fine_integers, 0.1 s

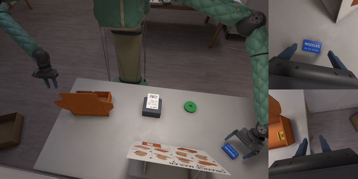R 580 -373 145, 34 3 -94, 11 -99 0, 40. L 785 784 69, 20 -23 -95, -75 -66 0, 106. Base. Camera 1080 283 959, -56 -11 -82, -16 99 -3
58011,-37333,14497,-30745,-1651,-5386,4029,78468,78372,6873,27123,-12337,4319,10602,0,0,0

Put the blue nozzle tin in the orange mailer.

58022,-37329,14487,-30731,-1649,-5390,4029,78570,78334,5943,27122,-12334,4318,10602,6,14,1
